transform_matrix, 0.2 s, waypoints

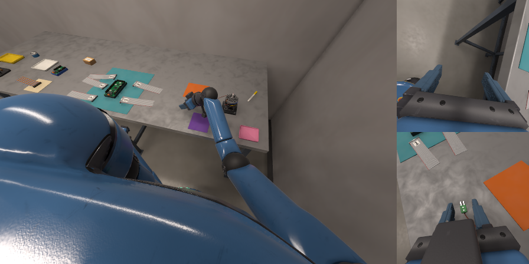R 552 336 884, 14 71 -69, 98 -19 -1, 44. L 232 542 824, 21 45 -87, 90 25 35, 94. Camera 92 29 1458, 48 22 -85, 43 -90 0
right matrix: 0.138 0.981 0.136 0.552 0.676 -0.193 0.711 0.336 0.724 -0.006 -0.689 0.884; gripper: 0.044
left matrix: -0.372 0.904 0.212 0.232 0.857 0.247 0.452 0.542 0.356 0.350 -0.866 0.824; gripper: 0.094

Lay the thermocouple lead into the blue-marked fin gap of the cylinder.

right matrix: 0.234 0.945 0.230 0.553 0.658 -0.328 0.678 0.327 0.716 -0.007 -0.698 0.895; gripper: 0.051
left matrix: -0.372 0.904 0.212 0.232 0.857 0.246 0.452 0.542 0.356 0.350 -0.866 0.824
